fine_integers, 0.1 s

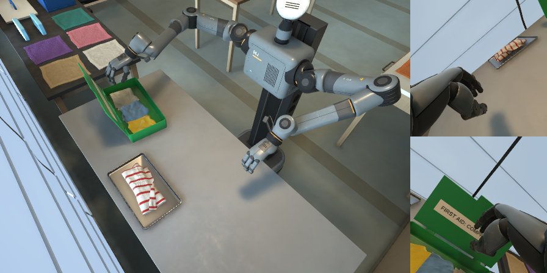R 706 -419 253, 30 -3 -96, 95 -11 30, 28, tips 17 25 123, 26 69 125, 6 69 125, -15 70 121. L 499 296 182, 20 -1 -98, -98 2 -20, 26, tips 17 -26 123, 25 -68 124, 6 -68 124, -14 -68 121. Base. Camera 1020 594 1106, -40 -45 -80, -77 63 3
70618,-41888,25268,21678,19357,2999,2757,1707,2508,12344,2552,6900,12472,560,6932,12494,-1459,6951,12119,49906,29617,18211,-20957,21403,-2222,2585,1694,-2557,12342,2542,-6780,12429,560,-6804,12423,-1446,-6806,12111,0,0,0

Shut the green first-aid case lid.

72148,-41949,27655,21505,19208,3213,2783,1709,2435,12428,2558,6956,12473,560,6924,12498,-1433,6960,12115,49892,29609,18218,-20958,21405,-2224,2620,1685,-2570,12341,2573,-6855,12434,560,-6858,12435,-1399,-6787,12128,2,0,1
